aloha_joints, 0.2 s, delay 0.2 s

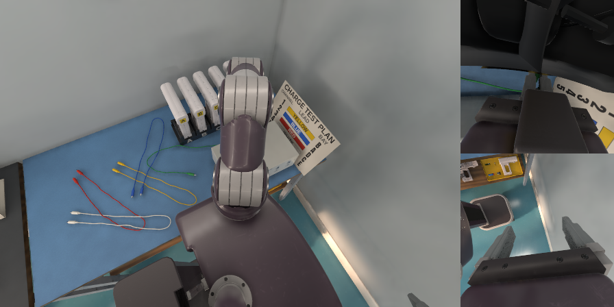R joints 14 -15 3 147 37 37 51, 303 -166 452, 32 29 -90, 95 -11 30, 94. L joints 60 47 58 55 -58 -8 92, 320 582 82, 30 28 -91, 95 0 31, 11. Torso joints 857. Base. Head 63 63. Camera -30 58 932, 21 40 -89, 89 -45 0
[1.041, 0.827, 1.015, 0.964, -1.009, -0.135, 1.607, 0.11, 0.251, -0.269, 0.044, 2.559, 0.644, 0.651, 0.892, 1.00, 0.857, 0.000, 0.000, 0.000, 1.100, 1.099]

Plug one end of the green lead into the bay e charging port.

[0.990, 0.917, 1.104, 0.715, -0.914, -0.077, 1.564, 0.00, 0.251, -0.268, 0.044, 2.559, 0.644, 0.650, 0.892, 1.00, 0.857, 0.000, 0.000, 0.000, 1.100, 1.099]
